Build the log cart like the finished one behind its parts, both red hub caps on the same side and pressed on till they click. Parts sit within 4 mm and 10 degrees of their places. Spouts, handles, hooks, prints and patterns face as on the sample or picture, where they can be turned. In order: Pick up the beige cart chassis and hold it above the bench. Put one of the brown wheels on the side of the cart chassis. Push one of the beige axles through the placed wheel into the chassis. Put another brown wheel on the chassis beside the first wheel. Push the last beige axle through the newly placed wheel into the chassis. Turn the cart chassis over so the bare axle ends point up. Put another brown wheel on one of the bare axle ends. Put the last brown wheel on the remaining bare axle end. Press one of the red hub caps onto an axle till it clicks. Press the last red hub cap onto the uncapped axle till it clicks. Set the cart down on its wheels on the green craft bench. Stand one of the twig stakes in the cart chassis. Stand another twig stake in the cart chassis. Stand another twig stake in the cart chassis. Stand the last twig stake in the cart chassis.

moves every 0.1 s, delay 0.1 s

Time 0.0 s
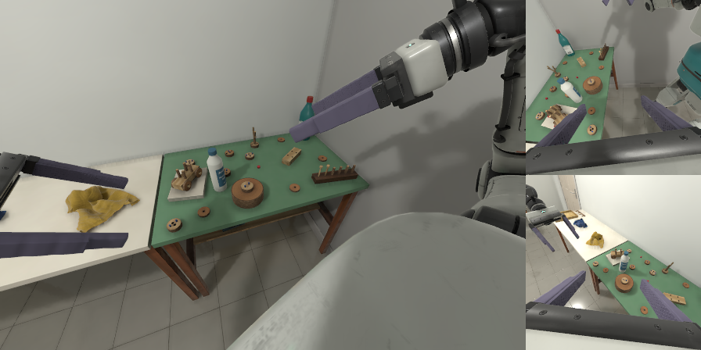C543 R525539325429562532545506589128e617557302 L442567296564567538548504413128e390564209 E462542

hold
B504500500
B515500499
B530500499
B543500499
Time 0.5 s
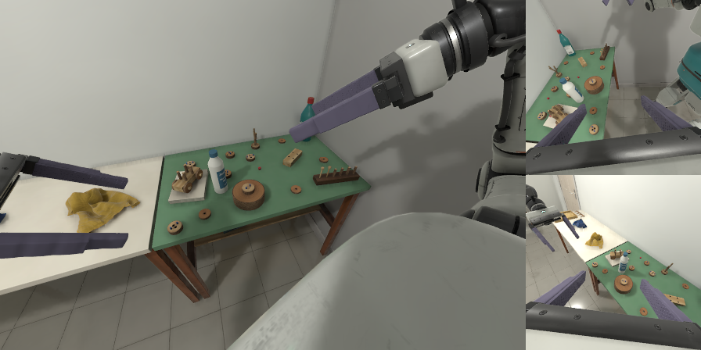C543 R525539326429562533545505589128e618557301 L442567296563567538548504413128e390564208 E462542

B552500498
B557500498
B557500498
B553500498
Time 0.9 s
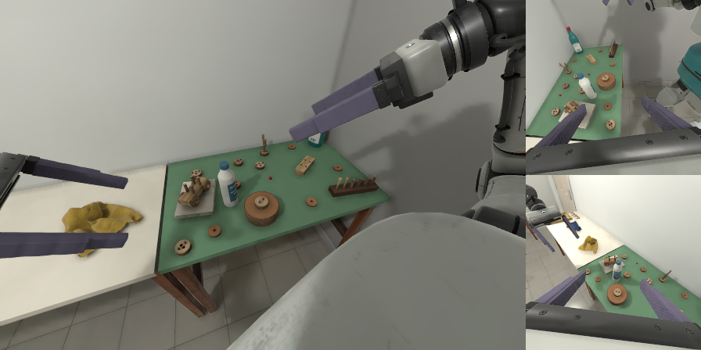C543 R525539325429562533546506589128e619557299 L442567296564567538548504413128e392564206 E462542

B545500498
B533500499
B519500499
B505500497
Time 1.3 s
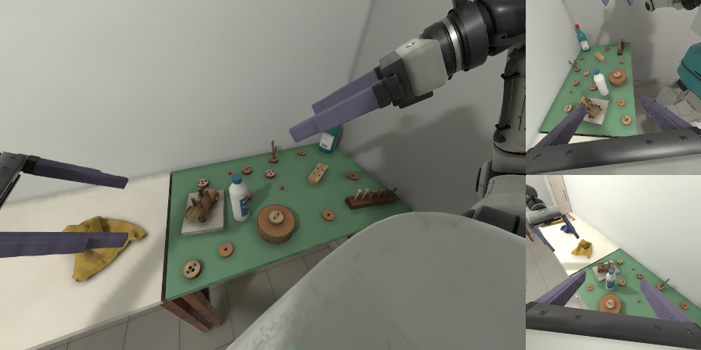C543 R525539325429563532545506589128e618557301 L442568296564567538548503412128e391564208 E462542

B499500490
B498500477
B500500463
R501500501 L501501501 B500500451
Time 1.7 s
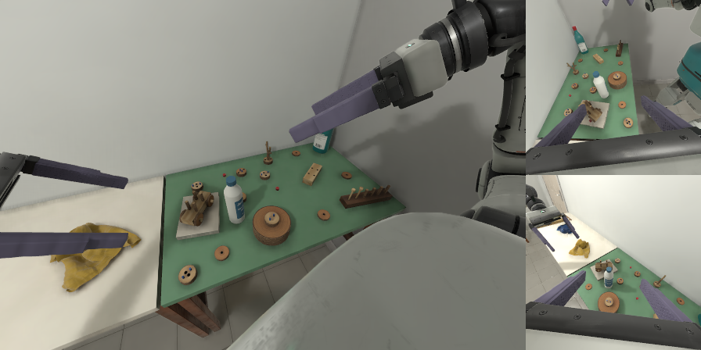C543 R525539325429562532545506589128e616557304 L442567296564567538548504413128e390564207 E462542

L501500501 B501500442
B501500435
B500500430
B500500427
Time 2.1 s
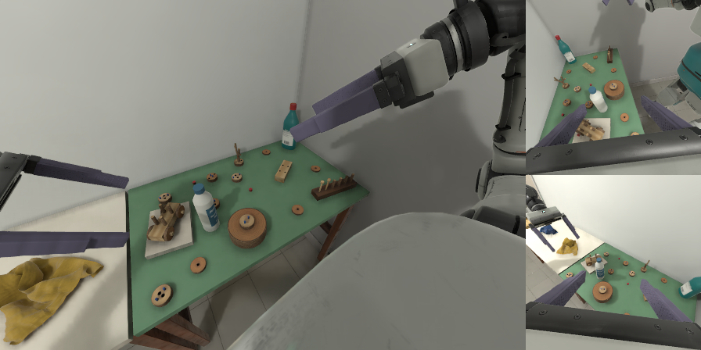C543 R525539326429562532546506589128e615557305 L442567296564567538548504412128e390564206 E462542

R501500499 L501499500 B500500427
B500500430
B500500436
L500500499 B500500445
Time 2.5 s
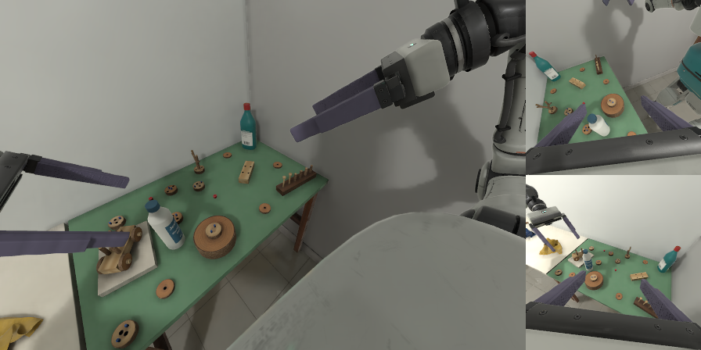C543 R525539325429562532545506589128e615558304 L442567297564567538548503412128e390564206 E462542

B500500455
B500500467
R499500500 L499500500 B500500480
B500500492
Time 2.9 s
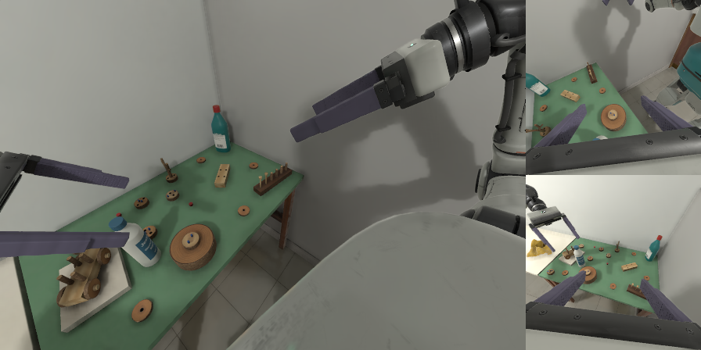C543 R525539325429562532545506589128e617558303 L442567296564567538548504412128e390564208 E462542

R498500500 L498500499
L499500499
hold
hold
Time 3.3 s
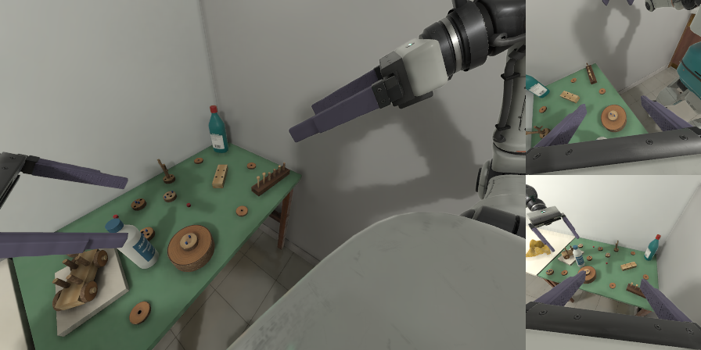C543 R524539325429562532545506589128e617557302 L442567296564567538548504413128e390564209 E462542

L500500500
hold
R500500502499501501500
R500500505498501502500
R501499507497502503500
R501499510495503504500e496505502
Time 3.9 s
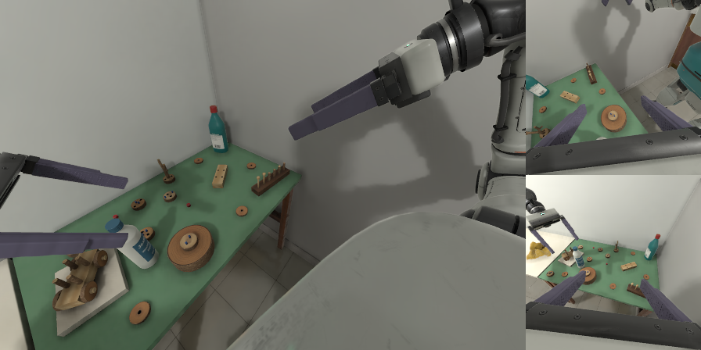C543 R524539327428562532546508588128e617558302 L442567296564567538548504413128e390564209 E462542

R501500513493504505500e496508502
R501501516492505505500e496509502
R501502519491506506500e495511502
R500504522490507507500e494513502
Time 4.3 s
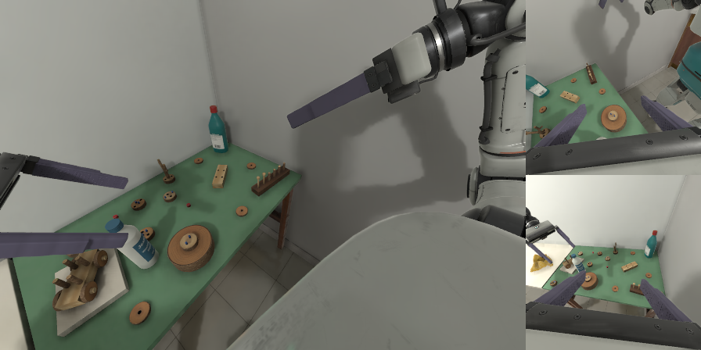C543 R525539333426560530551522583128e616561302 L442567296564567538548504413128e390564209 E462542

R499507525489507508500e493515502
R498509527488507508500e491516503
R497512528486507508500e489516505
R495516530485508508500e486517506
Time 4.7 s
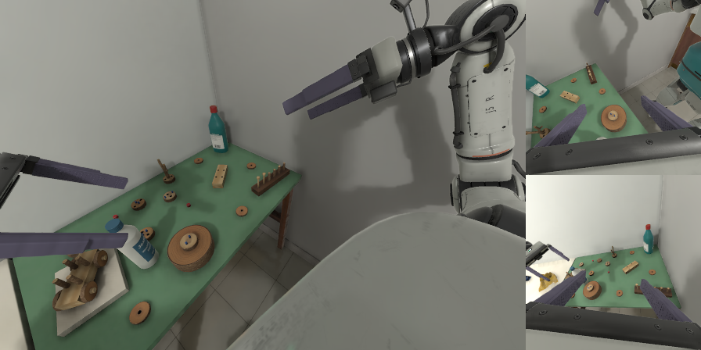C543 R524543344422556527555543572128e613567304 L442567296564567538548504413128e390564209 E462542

R492521531484508507500e485518506
R488525530483507507500e483517507
R484530529482507506500e480518508
R479534528482507504500e478517509
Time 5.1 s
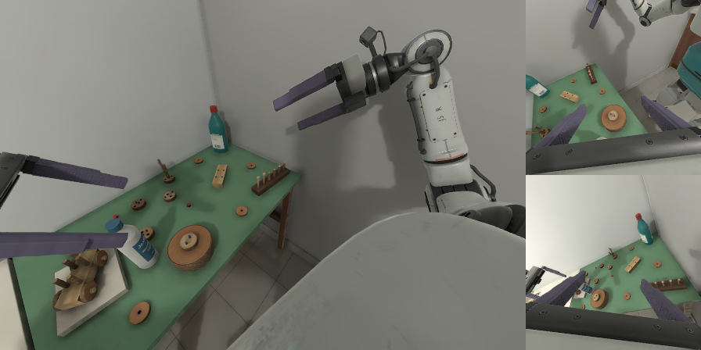C543 R520553358418553521556565551128e606574307 L442567296564567538548504413128e390564209 E462542

R474538526482506503500e476515510
R469541522482505501500e473514511
R464544518483504499500e471513512
R459546514484504497500e470511512
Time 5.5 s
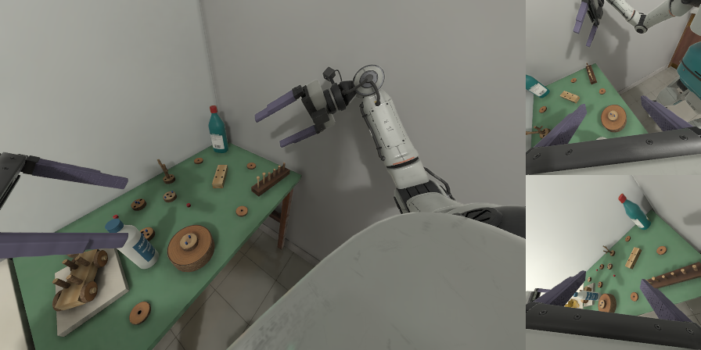C543 R507570368418556512557578526128e595581311 L442567296564567538548504413128e390564209 E462542

R456547509485503496500e468508512
R454547504486502494500
R453547499487502491500
R454545496490501490500e465500513
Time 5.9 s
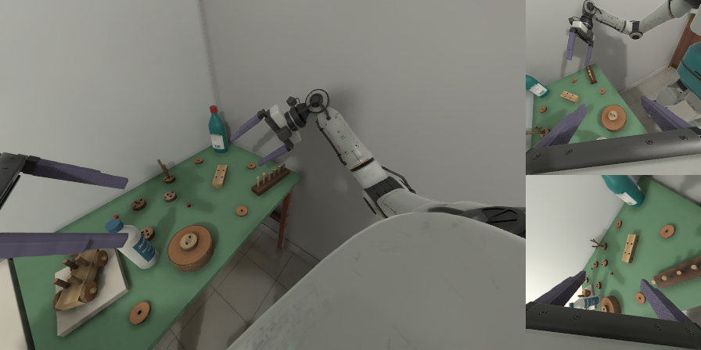C543 R487591372423564501564577506128e580584317 L442568296564567538548504413128e390564209 E462542

R456544493493501488500e466497512
R460542492495501487500e466494511
R463539492497501486500e466491510
R468536494500501485500e466488510
